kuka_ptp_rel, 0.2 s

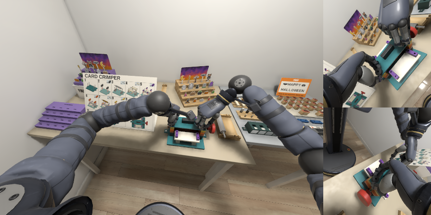R joints 69 31 -57 87 106 -96 -65, 494 -96 115, 0 0 -100, -51 86 0, 21, tips 17 28 124, 24 64 125, 7 64 125, -10 40 60, -22 40 54. L joints 63 30 -60 124 43 -100 61, 476 53 115, 0 -1 -100, -97 24 0, 21, tips 12 -28 124, 23 -64 125, 7 -64 124, -9 -40 60, -21 -40 54. Torso joints 653. Base. Camera 132 21 521, 72 18 -67, 25 -97 0

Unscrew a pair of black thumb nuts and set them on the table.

R: PTP_REL {A1 -1.01, A2 1.61, A3 0.83, A4 2.39, A5 -1.07, A6 3.12, A7 4.99}
R: GRIP(26.0)
R: SET_thumb({thumb_x -0.1, thumb_y -3.4, thumb_z 0.3})
R: SET_index({index_x 0.0, index_y 2.4, index_z 0.0})
R: SET_middle({middle_x 0.0, middle_y 2.9, middle_z 0.1})
L: PTP_REL {A1 -0.23, A2 1.75, A3 1.00, A4 -0.41, A5 3.38, A6 4.51, A7 -6.64}
L: GRIP(26.1)
L: SET_thumb({thumb_x -0.8, thumb_y 4.3, thumb_z 0.3})
L: SET_index({index_x -0.4, index_y -3.5, index_z 0.0})
L: SET_middle({middle_x 0.4, middle_y -3.8, middle_z 0.2})
